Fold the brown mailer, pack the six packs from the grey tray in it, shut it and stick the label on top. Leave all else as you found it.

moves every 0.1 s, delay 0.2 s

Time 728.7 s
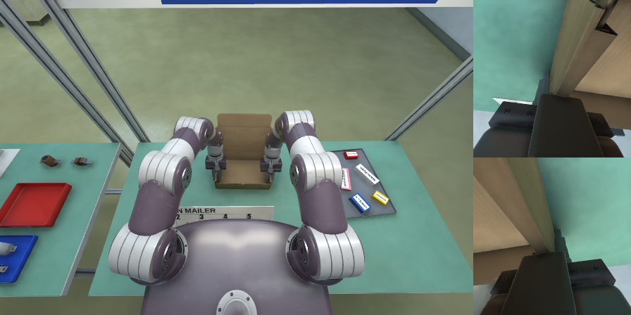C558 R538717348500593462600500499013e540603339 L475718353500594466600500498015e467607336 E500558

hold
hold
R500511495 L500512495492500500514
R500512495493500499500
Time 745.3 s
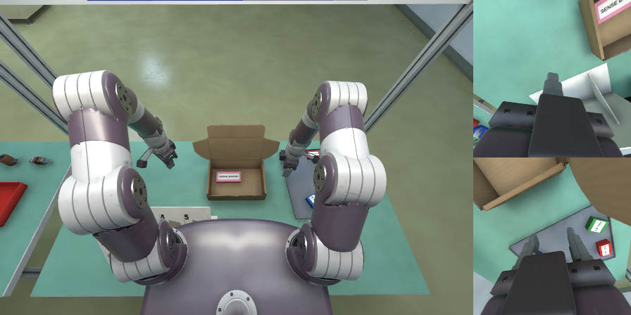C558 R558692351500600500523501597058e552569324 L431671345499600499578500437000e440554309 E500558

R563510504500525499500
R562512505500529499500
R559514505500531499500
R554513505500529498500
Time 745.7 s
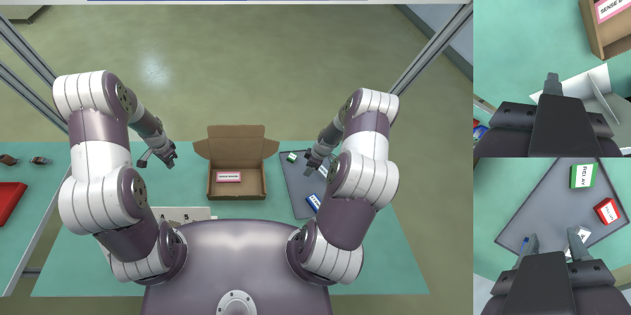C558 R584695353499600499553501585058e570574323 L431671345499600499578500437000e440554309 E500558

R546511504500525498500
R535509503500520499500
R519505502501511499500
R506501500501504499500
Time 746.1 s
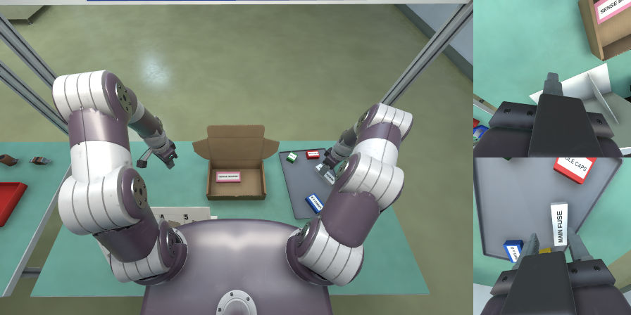C558 R606701355499600499582501558058e584584322 L431671345499600499578500437000e440554309 E500558

hold
hold
hold
hold
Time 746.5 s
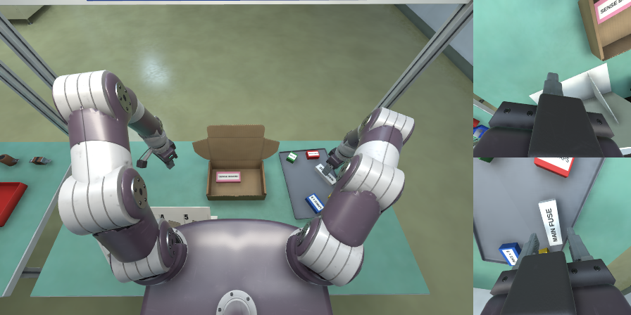C558 R609702355500600499585501552058e587587322 L431671345499600499578500437000e440554309 E500558

R499499500
R498499500
hold
hold
hold
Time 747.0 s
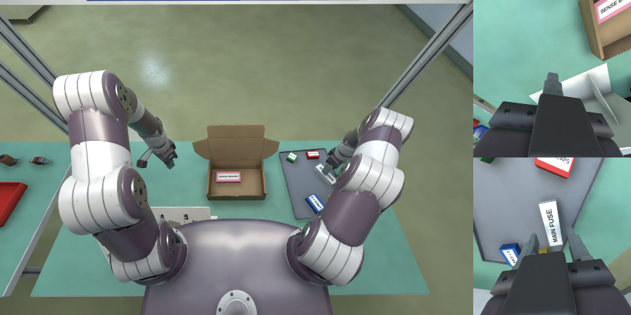C558 R609702355500600499585501552058e587587322 L431671345499600498578500437000e440554309 E500558

R502507500
R504516501500499500500
R503520501
R502521500
R500522499
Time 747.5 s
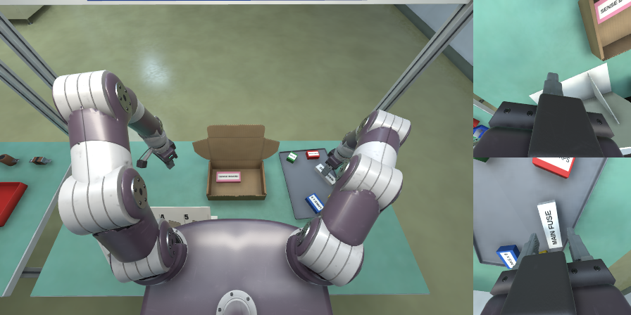C558 R610705356500600499585501553058e588591323 L431671345499600499578500437000e440554309 E500558

R499521499500500499490
R499513499
R500506499
R500501499501500500500
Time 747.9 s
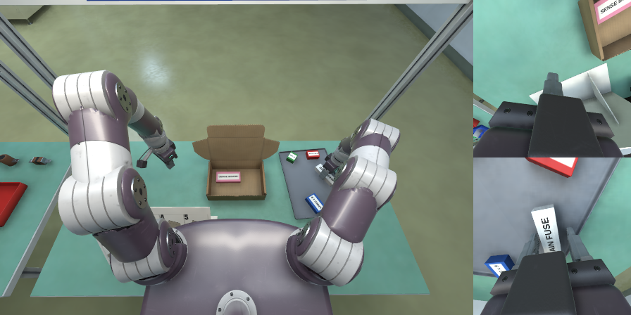C558 R610715356500600498585501553048e588600324 L431671345499600499578500437000e440554309 E500558

hold
hold
R499499500500500500480
hold
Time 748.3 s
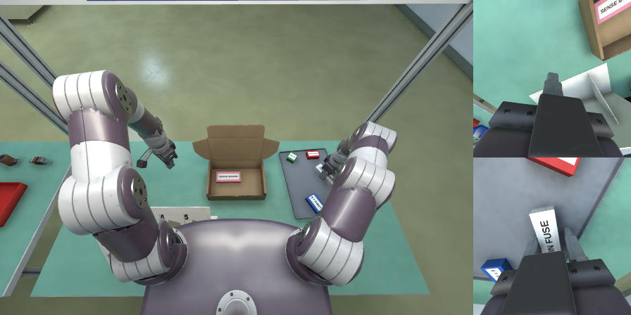C558 R610717356500600499585500553048e588602324 L431671345499600499578500437000e440554309 E500558

hold
hold
hold
hold
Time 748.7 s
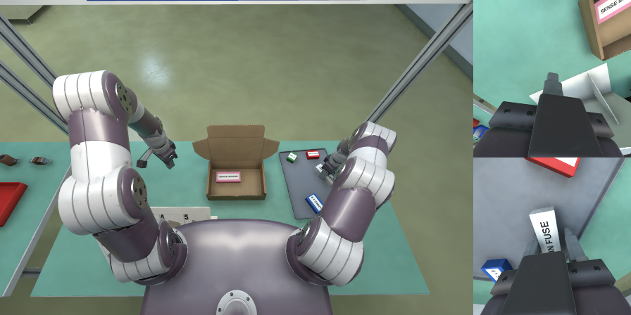C558 R610717356500600499585501553048e588602324 L431671345499600498578500437000e440554309 E500558

hold
hold
R500499499500500500504
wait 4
R499489498
R499478498
R500473499
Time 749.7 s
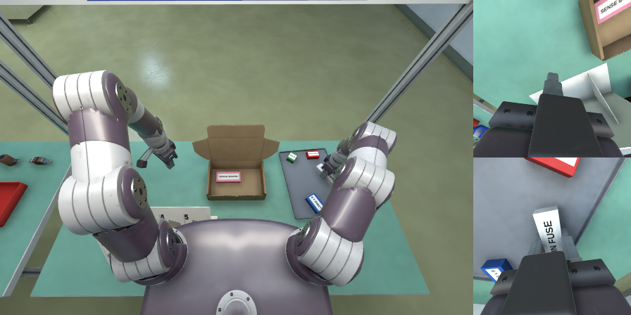C558 R610717356500600499585501553036e588602324 L431671345499600499578500437000e440554309 E500558

R498472499500499500500
R490474498500494500500
R479476496500489500500
R463478493500481500500
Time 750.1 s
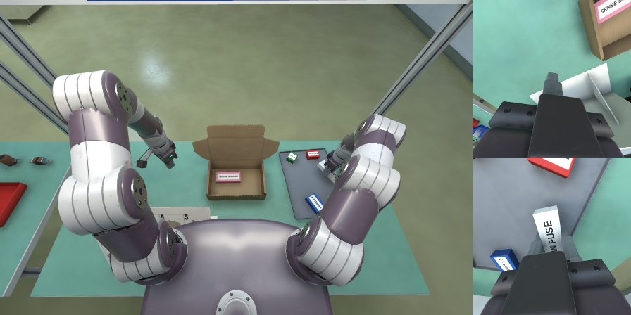C558 R610707356500600499585500553036e587592323 L431671345499600498578500437000e440554309 E500558

R448479491499473500500
R439481490499470500500
R435484489499470501500
R434487488499472501500
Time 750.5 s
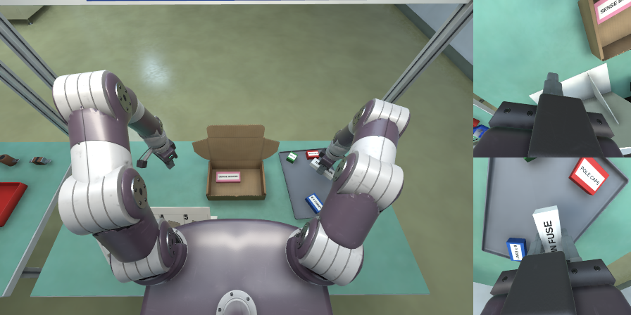C558 R595698354501600500566499575036e578580323 L431671345499600498578500437000e440554309 E500558

R434491488500475501500
R435495488500481501500
R436498488499487501500
R436499488499490502500
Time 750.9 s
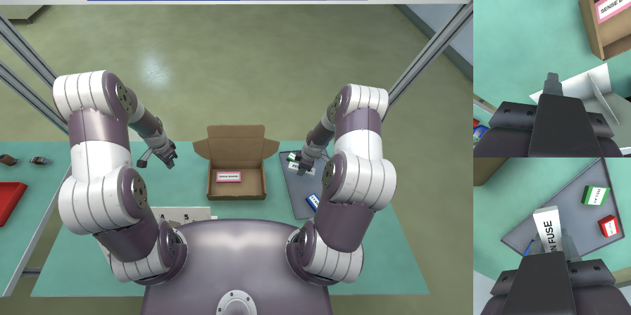C558 R568692349502600500530500595036e560570323 L431671345499600498578500437000e440554309 E500558

R434500488500491502500e453497502 Le500501500
R432500488500492501500
R432500488500492501500
R433501487500493501500
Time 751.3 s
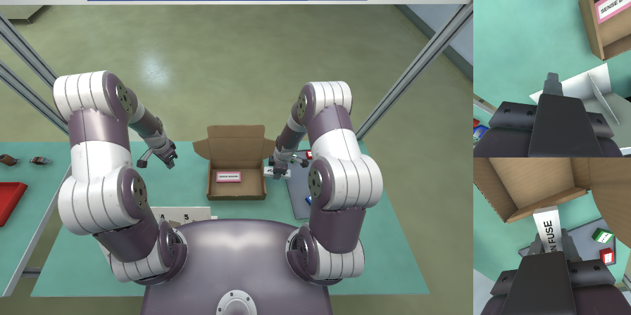C558 R540692344502600499513500599036e541568323 L431671345499600498578500437000e440555309 E500558

R435501487500494502500
R441501488500495502500
R449502490500496501500
R461503493
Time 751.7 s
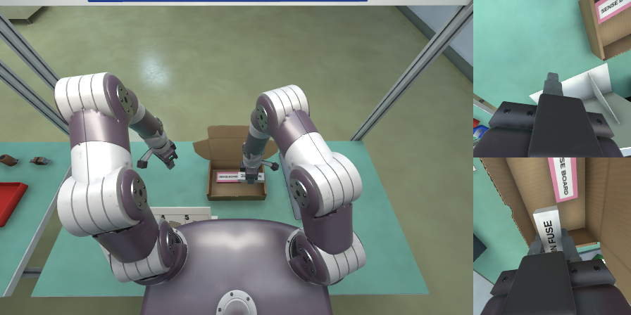C558 R512693339502600500503500600036e520570318 L431672345499600498578500437000e441555309 E500558

R471505494499499501500
R481516496
R489529497
R494534498501500501500
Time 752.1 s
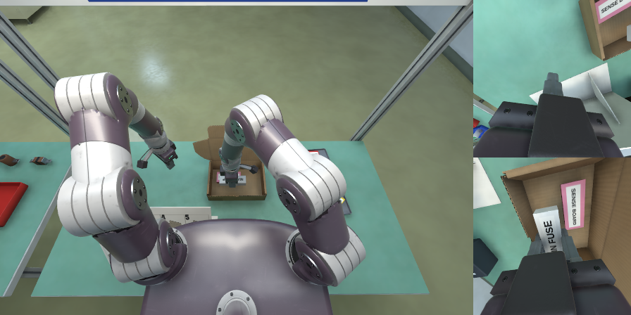C558 R495694337502600500499500600036e508573314 L431672345499600499578500437000e441555309 E500558

R498533499
R500529499
R500524499
R501517499
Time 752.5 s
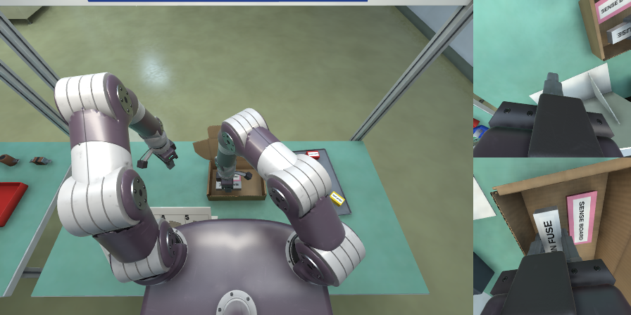C558 R491709336502600499498501600036e504585317 L431672345499600499578500437000e441555308 E500558

R501511499500500501509
R501505499
R501501500500500500515
R501500500500500500509
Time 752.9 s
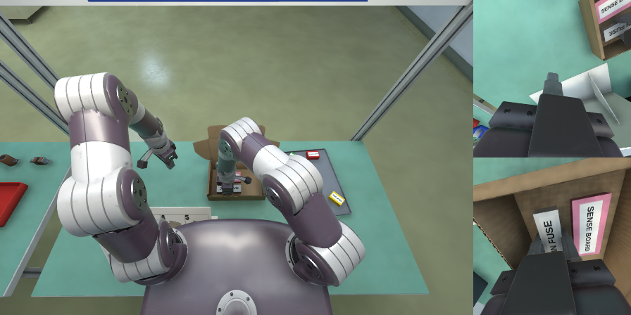C558 R491717336501600499498501600036e502593318 L431672345499600499578500437000e441555308 E500558

hold
hold
hold
hold
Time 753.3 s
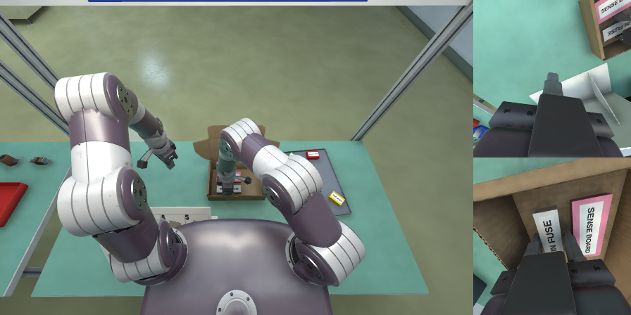C558 R491718336501600499499501600045e503594319 L431672345499600499578500437000e441555309 E500558

hold
hold
R502499498
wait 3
R501492499
R501484499
R501474499
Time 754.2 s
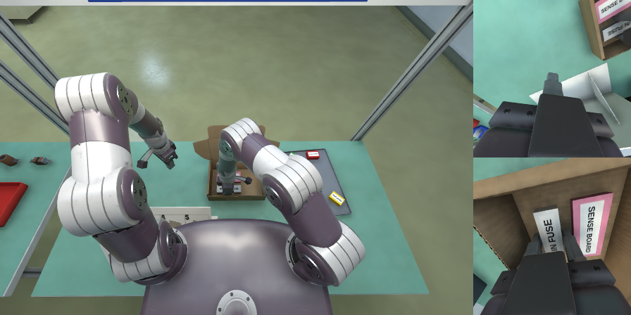C558 R491718336501600499499501600045e503594319 L431672345499600499578500437000e441555309 E500558

R501465499500500500504
R502459499
R504460498
R515473497500501500500
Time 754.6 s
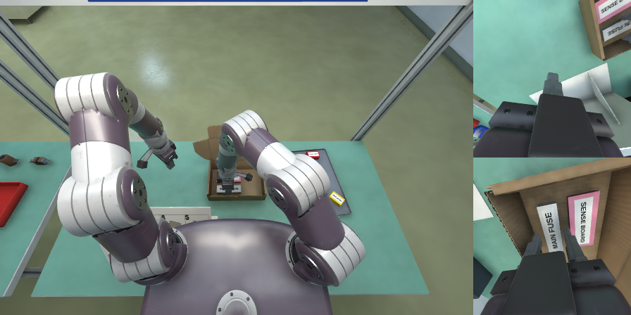C558 R491707336500600500499500600049e504584317 L431672345499600498578500437000e441555309 E500558

R529486495500502499507
R546493492500503499500
R559495490500504500505
R566495488500505500500
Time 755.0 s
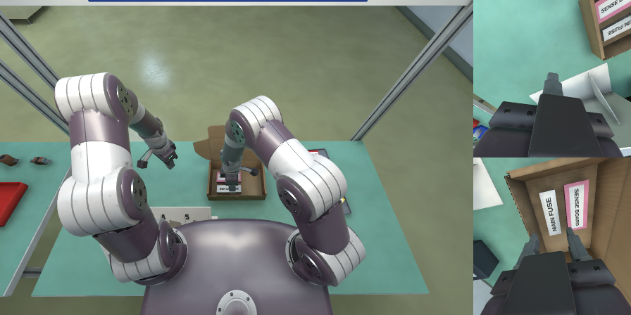C558 R495696335500600500499500600056e510572315 L431672345499600498578500437000e441555309 E500558

R569496487499506499504
R570497487499507499500
R568498488500507499505
R567497488500508499500
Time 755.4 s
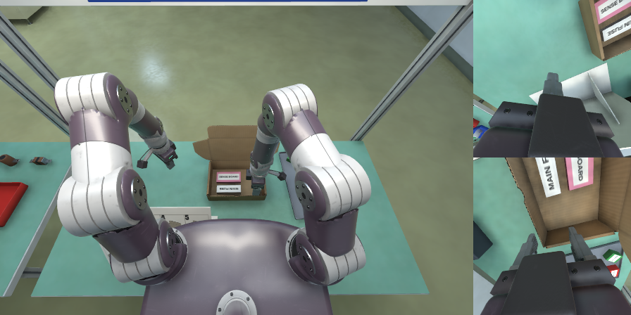C558 R524693330500600500507500600065e527567318 L431672345499600498578500437000e440555309 E500558

R568497489500509499500
R562498490500512499500
R555500492499515498500
R550504493499522498500
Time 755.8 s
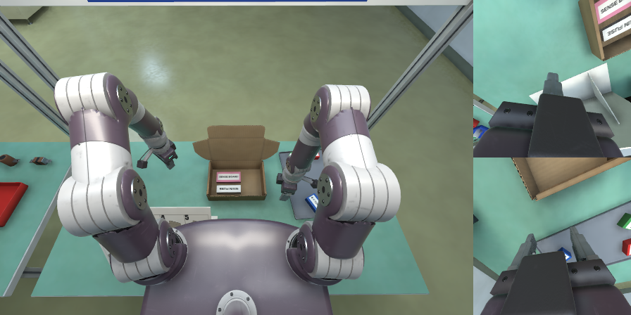C558 R553693325499600500519500598070e552566317 L431672345499600498578500437000e440555309 E500558

R547509493500530499505
R544513494500536499500
R540515495499537499497
R533513496500533499500
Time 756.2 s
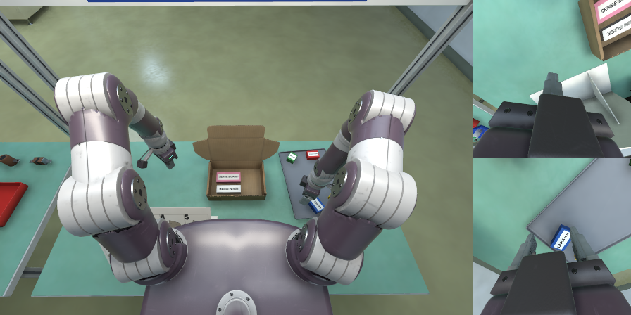C558 R574696321500600500550500587075e571569314 L431672345499600499578500437000e440555309 E500558

R526510496500526499500
R515505498500515499500
hold
hold
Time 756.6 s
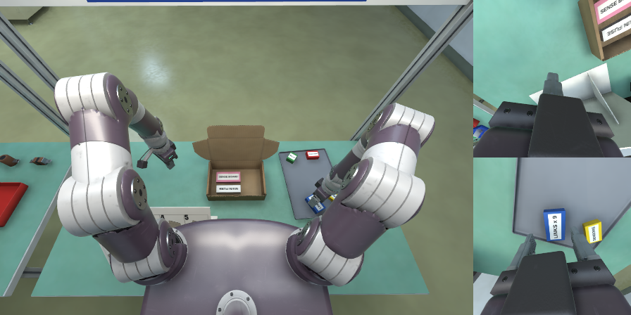C558 R588702319500600499584501554072e582575311 L431672345499600499578500437000e440555309 E500558

R500499500
R500501500
R502508500500501500500
R503515501500502500500
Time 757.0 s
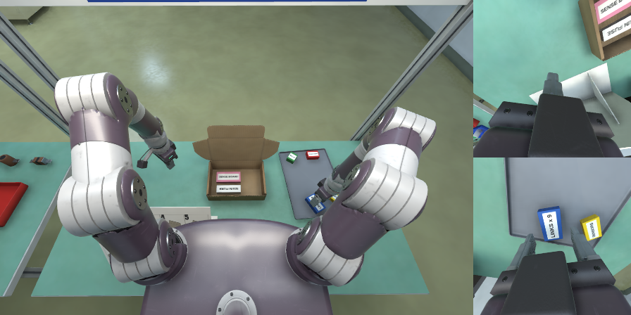C558 R589702319500600499587500550072e582576310 L431672345499600499578500437000e440555309 E500558

R502520500500502500500
R501521500
R500521500
R499520499501500500490
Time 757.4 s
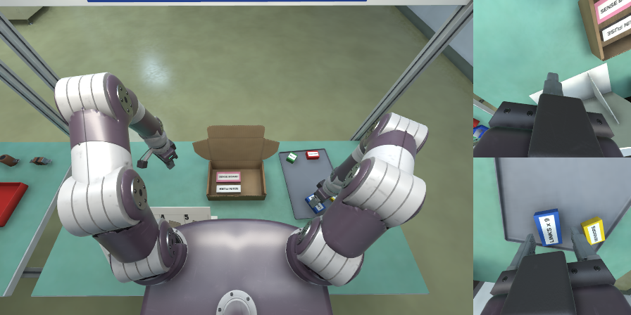C558 R590707319500600499587500548072e584582311 L431672345499600499578500437000e440555309 E500558

R499514499
R500507500
hold
hold
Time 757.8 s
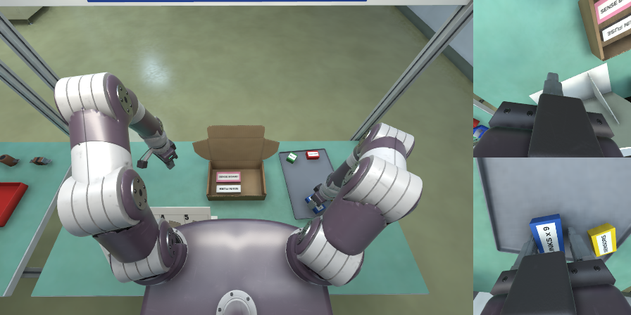C558 R590717319500600499588501548062e584591312 L431672345499600499578500437000e440555309 E500558

hold
R500499499500500500481
hold
hold
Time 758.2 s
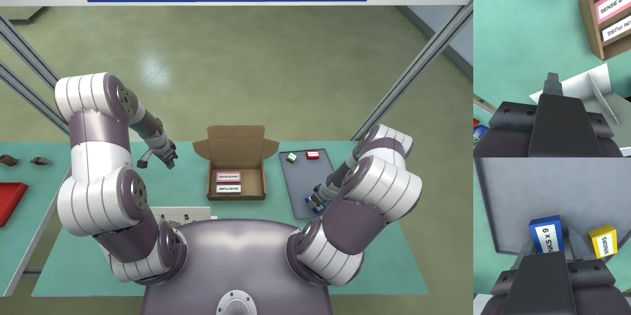C558 R590718320500600499588500548060e584591312 L431672345499600499578500437000e440555309 E500558

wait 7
R498499499
hold
hold
hold
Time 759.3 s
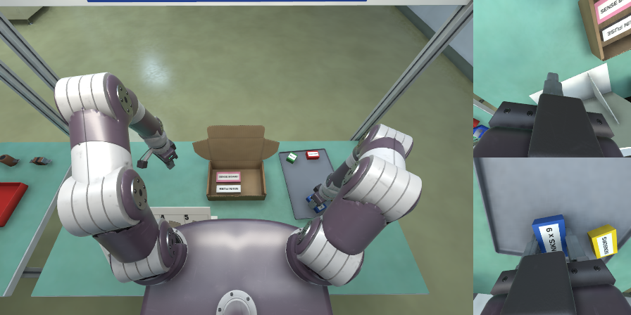C558 R590718319500600499588501548049e584591312 L431672345499600499578500437000e440555309 E500558

R500489499
R500480499
R499475499
R498473499500499500500
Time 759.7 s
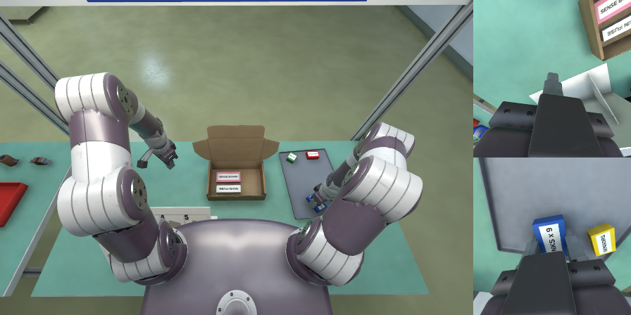C558 R590715319500600499588500548049e584590312 L431672345499600498578500437000e440555309 E500558

R493474501500493500500
R486476503500485500500
R476477507500476500500
R466478510499468500500
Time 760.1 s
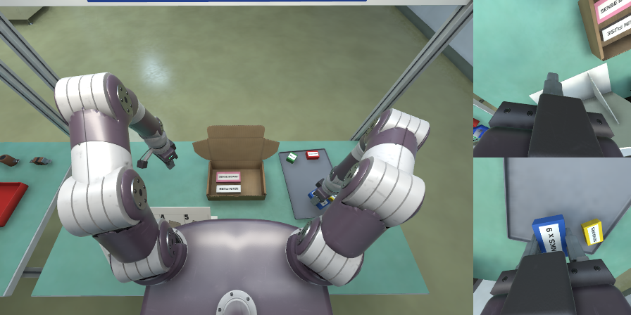C558 R588704320500600500584500554049e582579312 L431672345499600498578500437000e440555309 E500558

R458480512499463500500
R454484513500463500500
R452490513500470501500
R450494513500478501500
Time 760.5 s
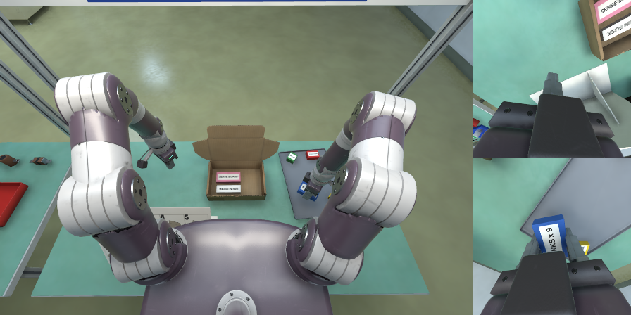C558 R573695325502600499549500587049e570569314 L431672345499600498578500437000e440555309 E500558

R447498514501484501500
R442501516501488502500
R438502517500490502500
R437502517500492501500
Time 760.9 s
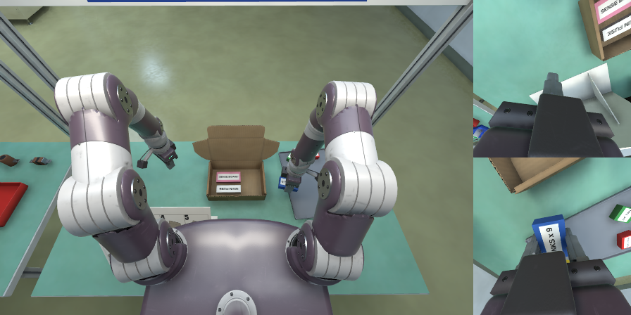C558 R552692333502600500519500598049e552566319 L431672345499600499578500437000e440555309 E500558

R437502516500493501500
R437502516500493501500
R437501518501494502500
R440501518501495502500
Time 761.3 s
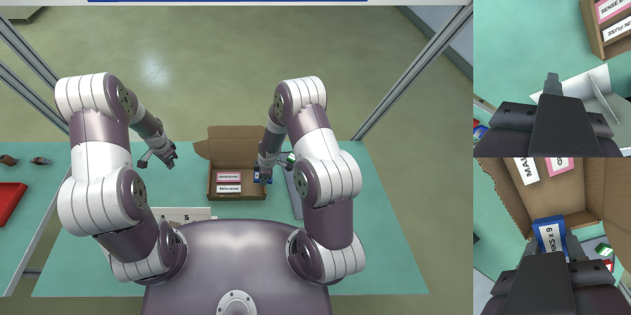C558 R529693340502600499509501600049e531567324 L431672345499600498578500437000e441555308 E500558

R446501517500496501500
R454502515500497501500
R465503511
R476506507
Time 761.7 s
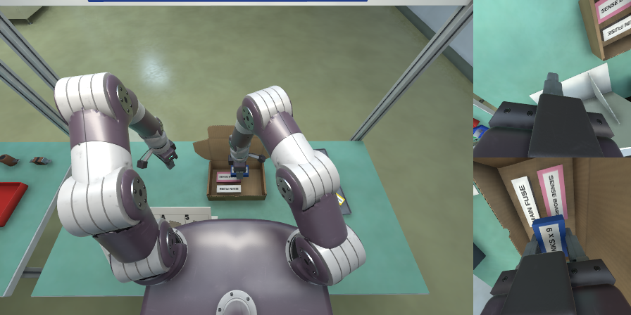C558 R501694349502600499500501600049e515572322 L431672345499600499578500437000e441555308 E500558

R485515504
R491524502
R495527501
R499525501
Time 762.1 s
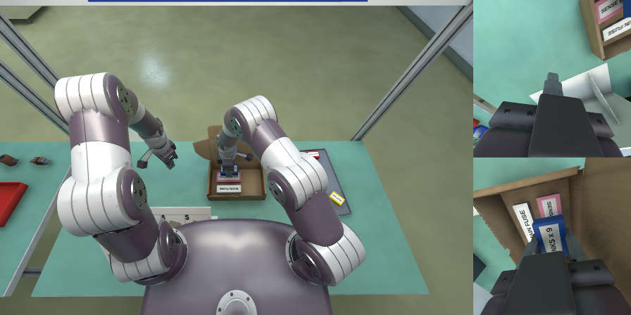C558 R491699352501600499499501600049e508579322 L431672345499600499578500437000e441555309 E500558

R501520500501499501500
R501517499
R501512499
R501508499500500500509
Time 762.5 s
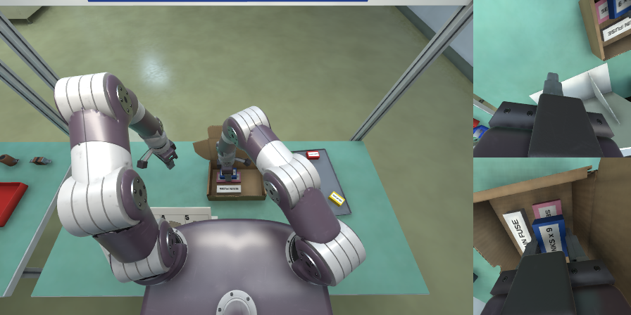C558 R490709352501600499498501600049e506589324 L431672345499600499578500437000e441555308 E500558

R501504499
R501502499500500500514
R501500499500500500509
hold
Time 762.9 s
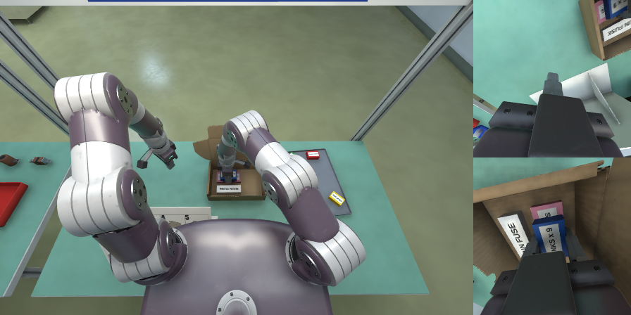C558 R490713352501600499498501600062e506593325 L431672345499600499578500437000e441555308 E500558

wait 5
R502499499
hold
hold
hold
